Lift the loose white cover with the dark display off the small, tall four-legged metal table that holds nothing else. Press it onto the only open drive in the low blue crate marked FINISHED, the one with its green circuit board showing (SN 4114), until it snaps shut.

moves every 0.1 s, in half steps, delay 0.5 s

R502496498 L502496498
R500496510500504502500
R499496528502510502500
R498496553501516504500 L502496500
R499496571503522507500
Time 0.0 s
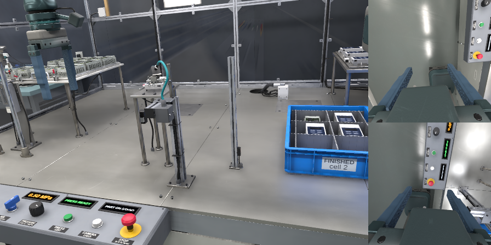C519 R422535425501600500534500594080e445472415 L392535343500600500533500594080e416472335

R502496590503528507500
R504494602505532507500
R508494611505534507500
R512494612507534507500
R518494611507536507500
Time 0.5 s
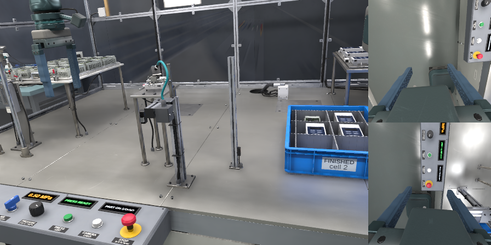C519 R421535435498600501545500589080e446472424 L392535343500600500533500594080e416472335

R523492610507536507500
R529492609507534507500
R531492607509534506500
R537492606509534506500
R542492605509534506500
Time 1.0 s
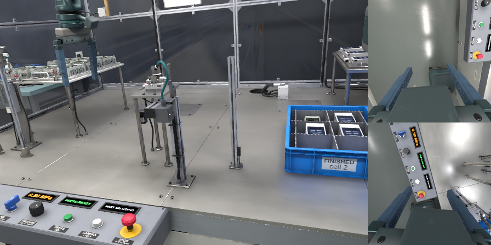C519 R424535465493599507571500571080e450472446 L392535343500600500533500594080e416472335

R546492604509532504500
R551490601509532504500
R555490598509534504500
R560490596508534501500
R564490595508534501500
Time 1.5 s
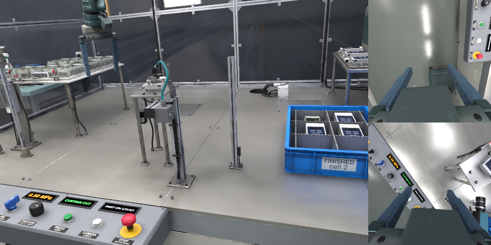C519 R433534494491598517589500545080e458472467 L392535343500600500533500594080e416472335

R569490592510534502500
R567490577510530502500
R560490562508524499500
R547490545506518499500
R535492531504514499500
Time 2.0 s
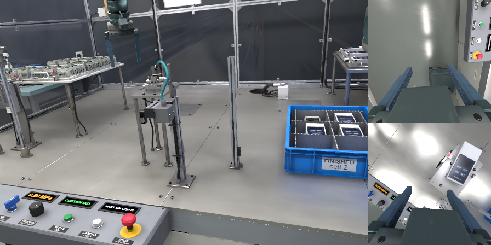C519 R449533521496596527599500515080e468472486 L392535343500600500533500594080e416472335

R523494518502508500500
R509494506502504500500
hold
hold
hold
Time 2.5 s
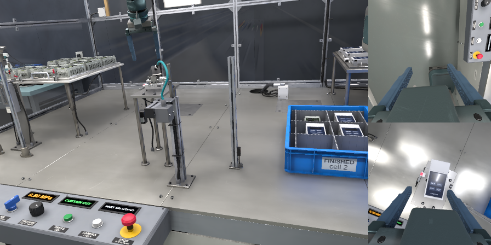C519 R463532537502594533600500494080e477472496 L392535343500600500533500594080e416472335

hold
R510494510502504500500
R520494522502508500500
R522494524502510500500
R519494520502508500500
R512494510502504500500
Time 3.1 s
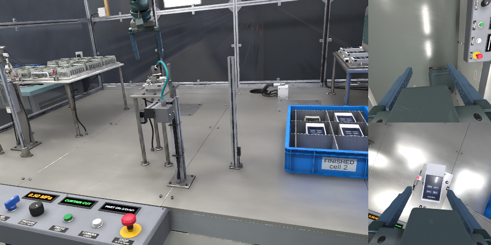C519 R464532538503594533600500492080e478472497 L392535343500600500533500594080e416472335

hold
hold
hold
hold
hold
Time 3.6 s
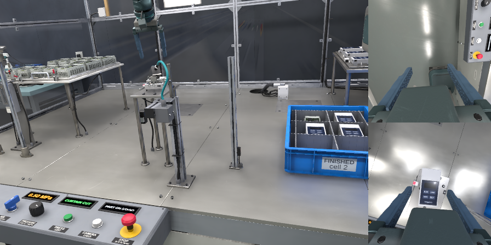C519 R468532543505594534599500485080e480472501 L392535343500600500533500594080e416472335

R502504498e496510499 L502506498e498510500
R502520498e496526499 L502522498e498526500
R502536498e498538502 L500538498e498538500
R500548498e497544506 L500548498e498544500
R500554498e496544509 L502556498e500544500
R502552498e497544506 L503554496e500544500
R503550496e498544502 L502552498e498544500
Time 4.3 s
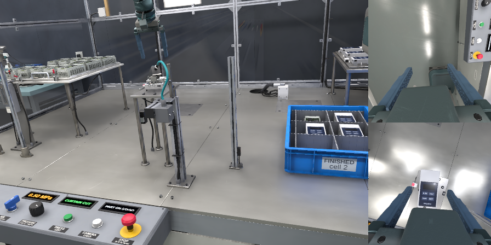C519 R468534543505594535599500485080e480475501 L393538343500600500533500594080e416475335

R503544496e496544497 L500548498e498544500
R501532496e495540493 L500538498e498540502
R500514498
hold
hold
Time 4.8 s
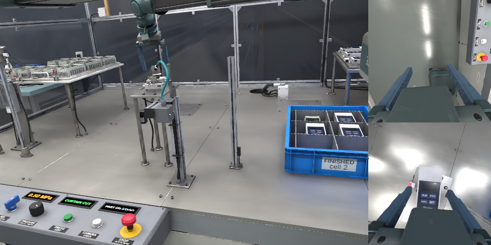C519 R468547543505594533599500485080e481487502 L393550343500600500533500594080e416487335

hold
hold
R502498498 L502498498
R502506498e496512499 L502508498e500512500
R502520498e496526499 L502522498e500526500
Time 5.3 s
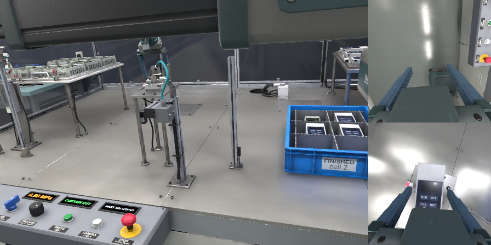C519 R468552543505594535599500485080e480492501 L392555343500600500533500594080e416492335

R500530498e496534499 L500530498e498534500
R500526498e496532499 L500528498e498532500
R503512496e496518499 L502514498e500518500
R503500496
hold
hold
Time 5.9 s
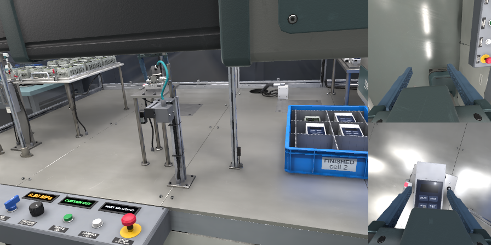C519 R468556543505594535599500485080e480497501 L392560343500600500533500594080e416497335

hold
R502494498500500500460
R502494498500500500460
R500494498500500500460
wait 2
R502494498500500500460
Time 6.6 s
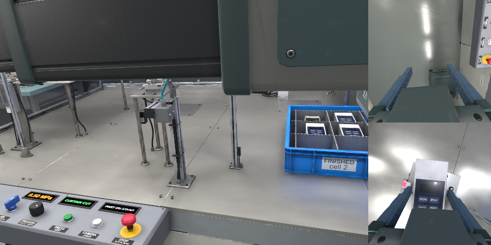C519 R468558543505594535599500485080e481499501 L393562343500600500533500594080e416499335

R502494498500500500490
R502494498500500500490
R503494496500500500490
hold
hold
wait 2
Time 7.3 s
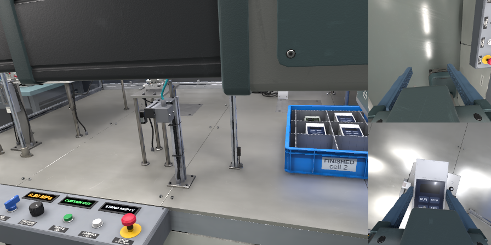C519 R468558543505594535599500485069e480499501 L393562343500600500533500594080e416499335

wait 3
R500492498 L501494496
R500480498e498486502 L501482496e498486500
R502464498e498468502 L502464498e498468500
R502450498e498458500 L502450498e500458502
R502444498e498454498 L502446498e498454502
R500450498e498456500 L500452498e498456500
R500462498e498468502 L500464498e498468500
hold
hold
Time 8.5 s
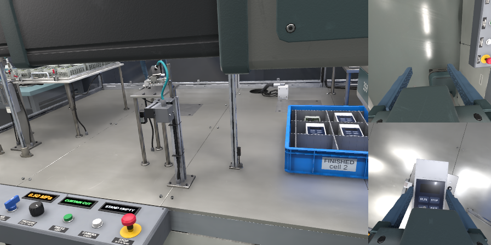C519 R468553543505594535599500485069e480493501 L393557343500600500533500594080e416493335

R504496499
R520494504500502500500
R539494509
R558494517500502500500
R575494522500502500500
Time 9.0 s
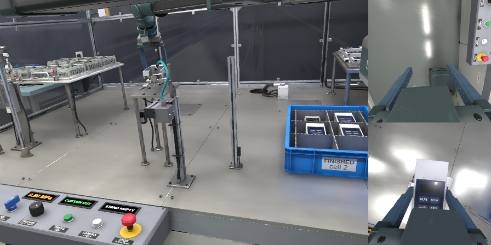C519 R468546543505594535599500485069e480487501 L392550343500600500533500594080e416487335

R591494525500504500500
R601494527
R605494525500504500500
R608494522500504500500
R608494520500504500500
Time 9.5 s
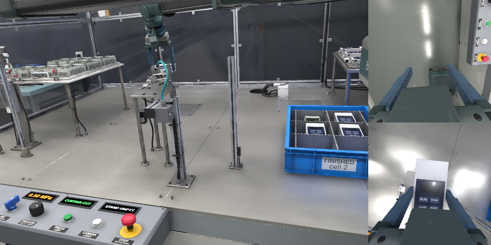C519 R480546547506594535599500484069e490487504 L392550343500600500533500594080e416487335

R608494520500504498500
R608494520500504498500
R609494518500504500500
R609494514500504500500
R610494512500504500500 L503496496
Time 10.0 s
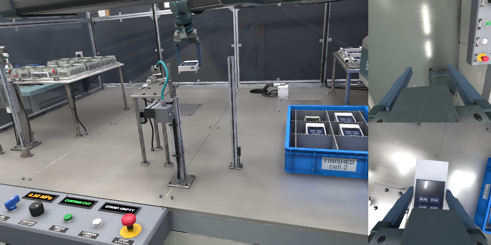C519 R508546553507594534598500480069e515487509 L392550343500600500533500594080e416487335

R610494512500504500500
R610496512500506498500
R610496512
R610496510500504500500
R610494508500504500500
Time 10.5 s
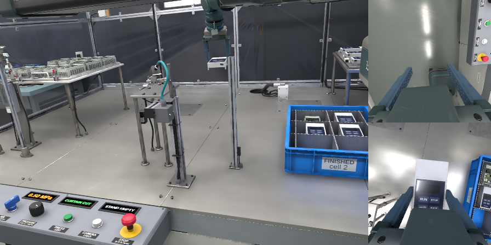C519 R537546558508594534597500477069e540487512 L393550343500600500533500594080e416487335

R608494508500504500500
R609494506500504498500
R609494506500506498500
R609494506
R611496504500504500500
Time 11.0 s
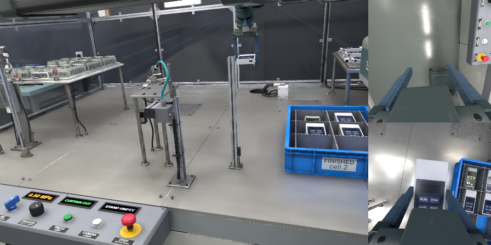C519 R566546561510594534596500473069e564487515 L393550343500600500533500594080e416487335

R609496502500504500500
R610494500500504500500
R610494498500504500500
R609494496500506500500
R594494495
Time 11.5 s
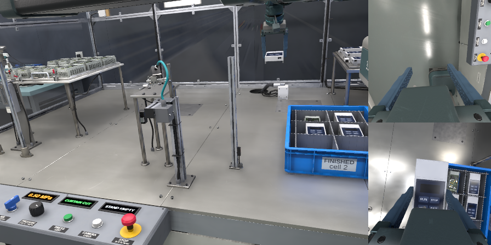C519 R596546562512594533595499469069e589487516 L393550343500600500533500594080e416487335

R576494494500502498500
R556496494500502498500
R538496495500502500500
R519496495
hold
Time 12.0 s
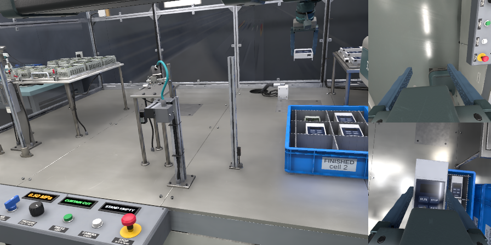C519 R624546562513594533594499465069e612487517 L393550343500600500533500594080e416487335

hold
hold
hold
hold
R503500496 L501502496
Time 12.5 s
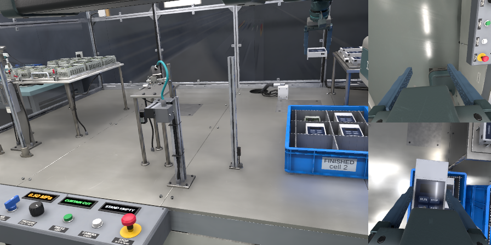C519 R633546561513594533593499464069e620487516 L393550343500600500533500594080e416487335

R503510496e502514500 L501512496e500514500
R501522496e500526500 L500522498e500526500
R500532498e500536500 L500532498e500536500
R500540498e502540502 L500542498e500540500
R501548496e501544504 L503550496e502544500
R501554496e503544507 L503556496e502544500
R503552496e503544507 L501554496e500544500
R502552498e502544502 L500556498e500544500
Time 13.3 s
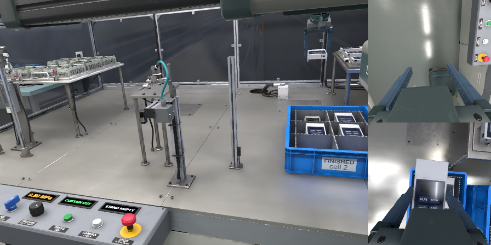C519 R633550561513594533593499464069e620492516 L392553343500600500533500594080e416492335

R500550498e500544500 L501556496e500544500
R501550496e500544500 L501554496e500544500
R501548496e500544498 L501554496e500544500
R501552496e502544502 L500556498e500544500
R500552498e502544502 L502556498e500544500
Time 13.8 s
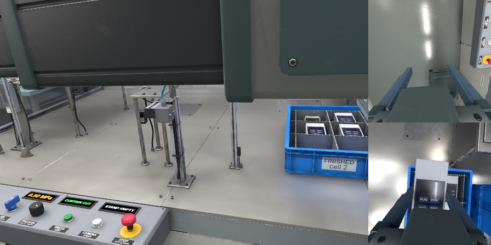C519 R633562561513594531593499464069e620504517 L393566343500600500533500594080e416504335

R500550498e502544502 L502554498e502544500
R500550498e500544500 L501554496e500544500
R501550496e502544500 L501556496e500544500
R503550496e502544500 L501556496e500544500
R503550496e502544500 L500554498e500544500
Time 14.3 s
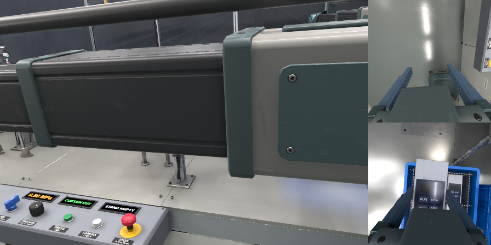C519 R633575561513594531593499464069e620517517 L392578343500600500533500594080e416517335

R500550498e502544502 L500554498e500544500
R500550498e500544502 L500556498e500544500
R500550498e500544502 L502554498e502544500
R501546496e500544498 L502550498e502544500
R501536496e498544491 L501540496e500544500
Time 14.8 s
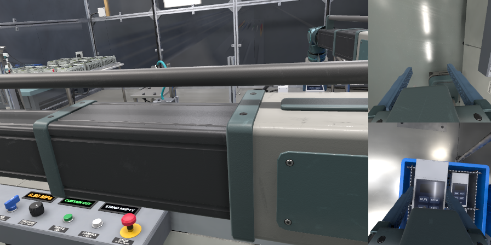C519 R633587561513594531593499464069e620529517 L393591343500600500533500594080e416529335

R500524498e499530494 L501528496e500530500
R500508498e500514498 Le500514500
hold
L500496498
hold
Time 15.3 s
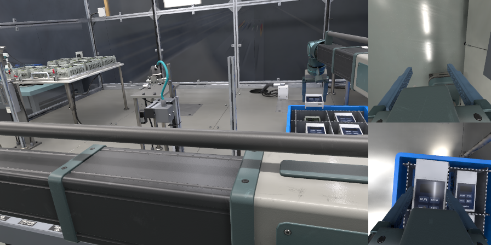C519 R633600561513594532593499464069e620542516 L393603343500600500533500594080e416542335

hold
hold
R504498499
R506498501
R504498501
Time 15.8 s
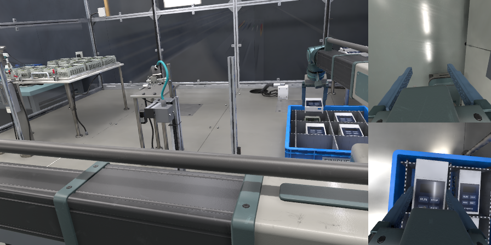C519 R633602561513594533593499464069e620543516 L392606343500600500533500594080e416543335

R500498500500500500500
hold
hold
L501500496
R503506496e502512498 L501508496e500512500
R501522496e502526498 L502524498e502526500
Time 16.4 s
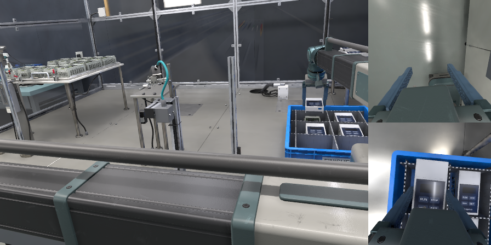C519 R633602562513594532593499464069e620543517 L393606343500600500533500594080e416543335

R500538498e502538502 L502540498e502538500
R500548498e503544505 L500548498e500544500
R500546498e503546505 L500548498e500546500
R500538498e500544498 L500542498e500544500
R500524498e500530498 L500526498e500530500
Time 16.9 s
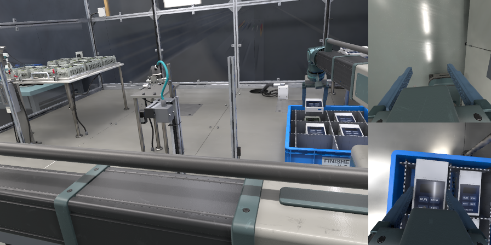C519 R633605562513594532593499464069e620546517 L393608343500600500533500594080e416546335

hold
hold
hold
hold
hold
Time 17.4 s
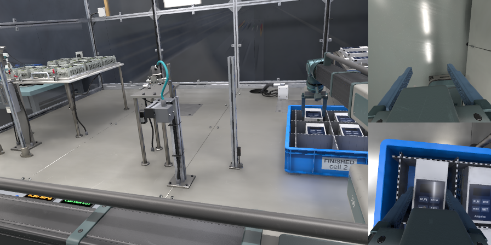C519 R633616562513594532593499464069e620557517 L392620343500600500533500594080e416557335

L501498496
R501498496 L501500496
R501500496 L502502498
R502502498 L502504498
R502504498 L500504498
R500504498 L500506498
R500504498 L500506498
R500504498 L500506498
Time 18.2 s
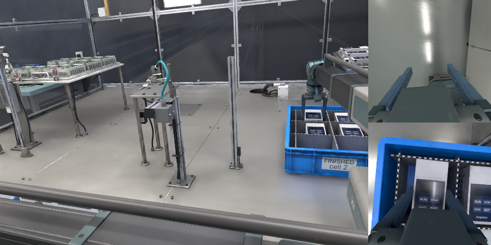C519 R633616562513594532593499464069e620557517 L393620343500600500533500594080e416557335

R501506496 L501506496
R501506496 L501508496
R500506498 L500506498
R500508498 L502506500
R502498500500500500500e500498498 L502496500e500498500
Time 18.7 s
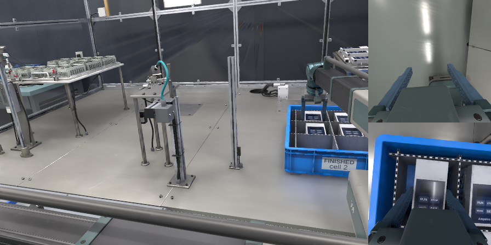C519 R633618562513594532593499464069e620559517 L393622343500600500533500594080e416559336

hold
hold
hold
hold
hold
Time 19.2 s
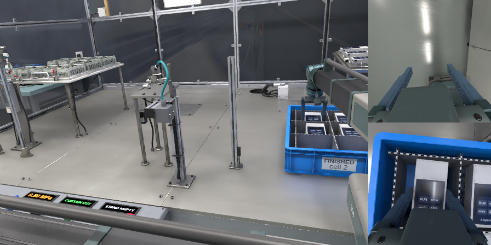C519 R633619562514593534593499464070e620561517 L393624343500600500533500594080e416561335

R500496498 L500496498
R500494498 L500494498
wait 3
R501496496500500500514
hold
hold
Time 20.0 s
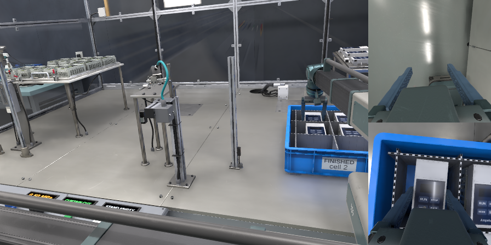C519 R633619562514593533593499464069e620560517 L392623343500600500533500594080e416560335

R502496498
hold
hold
hold
hold
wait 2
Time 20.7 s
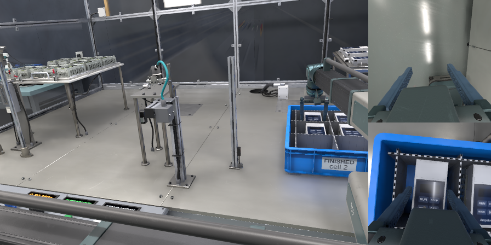C519 R633619562514593533593499464080e620560517 L392623343500600500533500594080e416560335

R500488498e500492498 L500490498e500492500
R500472498e500478498 L500474498e500478500
R501456496e500462498 L502458498e500462500
R501444496e499456494 L503446496e500456500
R500436498e498454491 L501438496e500454500
R500438498e497456493 L500440498e500456500
R500442498e500456498 L500442498e500456500
R500444498e500456500 L500442498e500456500
R502442498e500456498 L500440498e500456500
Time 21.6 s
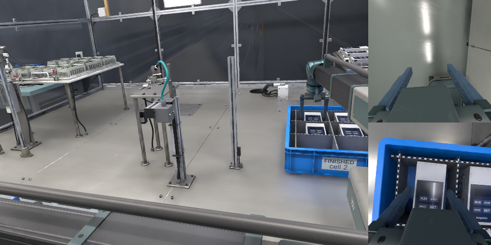C519 R633613562514593533593499464080e620553517 L393617343500600500533500594080e416553335

R502446498e502456500 L500444498e500456500
R501458496e503460507 L503456496e500460500
R501476496e501478504
L500492498
hold
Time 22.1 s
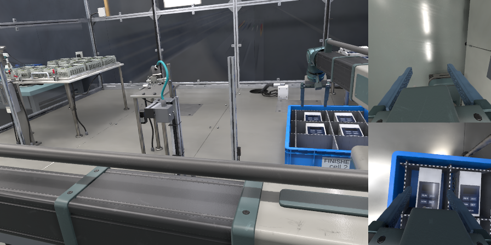C519 R633600562514593534593499464080e620541516 L392605343500600500533500594080e416541335

hold
hold
R500496498
hold
hold
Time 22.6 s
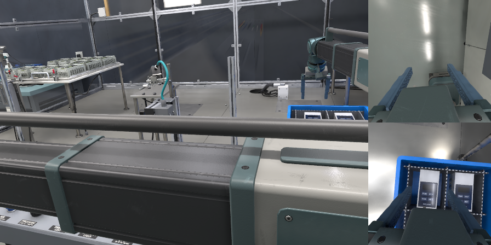C519 R633594562514593533593499464080e620535517 L392598343500600500533500594080e416535335

hold
hold
hold
hold
hold
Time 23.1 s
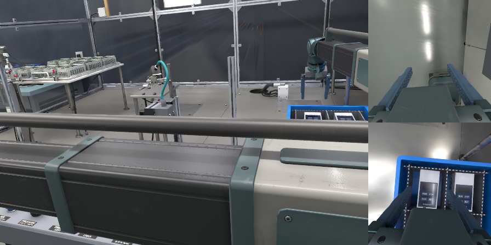C519 R633594562514593533593499464080e620535517 L392598343500600500533500594080e416535335

hold
hold
hold
hold
hold
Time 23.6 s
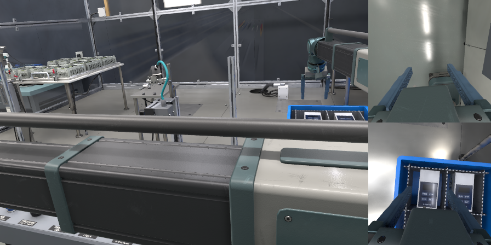C519 R633594562514593533593499464080e620535517 L392598343500600500533500594080e416535335

done
